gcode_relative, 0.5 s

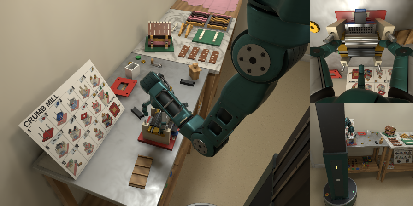R 374 -193 968, 13 1 -99, 46 88 7, 101, tips 0 -63 152, 50 29 153, -47 27 152. Base. Camera 130 437 1700, 28 -67 -69, -92 -38 0

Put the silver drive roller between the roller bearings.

G91 G1 X0.0 Y-0.1 Z21.8 A0.0 B0.0 C0.0 S95.8
M100 (thumb) 0.0 5.4 -0.1
M100 (index) -1.7 -1.2 0.0
M100 (middle) 3.4 -2.1 0.0
